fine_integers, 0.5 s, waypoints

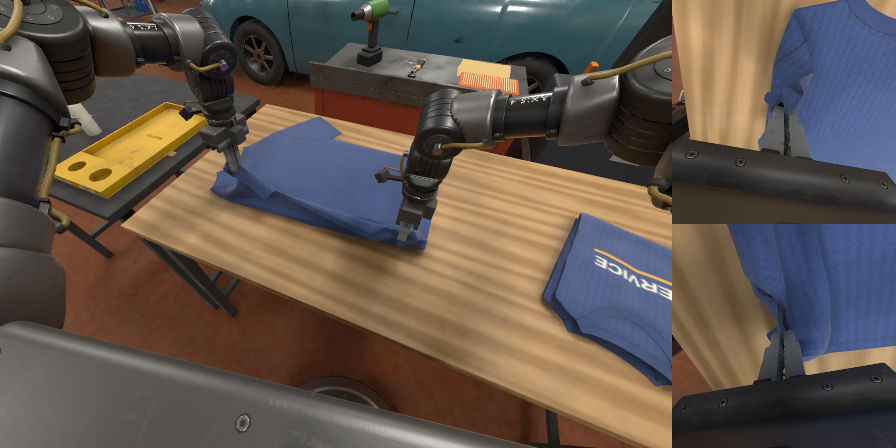R 515 -72 61, -13 2 -99, 97 -19 -13, 4. L 604 388 126, -9 2 -100, 98 -19 -9, 4. Base. Head 12 52. Camera 124 15 560, 61 12 -78, 20 -98 0
51474,-7174,6130,-23487,-19292,1318,384,60393,38820,12562,-23681,-19539,859,363,0,0,0,2024,8989

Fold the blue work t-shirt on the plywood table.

50486,-7170,6140,-23508,-19269,1328,47,59441,38834,12545,-23696,-19517,861,95,806,0,0,2008,8989
